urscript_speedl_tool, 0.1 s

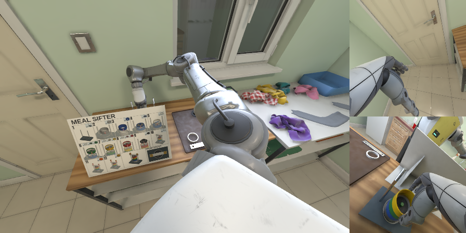R -189 503 551, 0 100 0, 25 0 -97, 48, tips 11 6 134, 16 93 135, 7 48 68, -11 47 60. L -620 254 -161, 0 100 0, 78 0 -62, 104, tips 9 10 133, 25 -112 135, 6 -113 135, -11 -113 131. Base. Head -51 45. Camera 625, 0 71 70, 100 0 0

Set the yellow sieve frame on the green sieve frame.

speedl(in_tool([0.000, 0.000, 0.000, 0.00, 0.00, 0.00]), a=5) # right
rq_move(136) # right
set_thumb([0.000, -0.030, 0.000]) # right
set_index([0.000, 0.025, 0.000]) # right
set_middle([0.000, 0.000, 0.000]) # right
set_ring([0.000, 0.000, 0.000]) # right
speedl(in_tool([0.000, 0.000, 0.000, 0.00, 0.00, 0.00]), a=5) # left
rq_move(0) # left
set_thumb([0.000, 0.000, 0.000]) # left
set_index([0.000, 0.000, 0.000]) # left
set_middle([0.000, 0.000, 0.000]) # left
set_ring([0.000, 0.000, 0.000]) # left
set_base([0.000, 0.000, 0.00])
set_head([0.00, 0.00])
